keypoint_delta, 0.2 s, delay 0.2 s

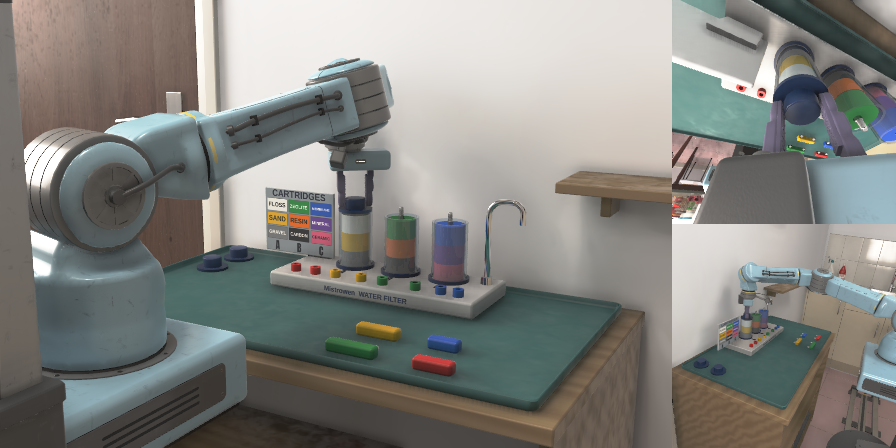R 15 289 1496, 1 100 1, 100 -1 9, 35. Base. Camera 445, 0 22 98, 100 0 0

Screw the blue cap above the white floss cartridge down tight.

R504500512515500535482501464 B500500500
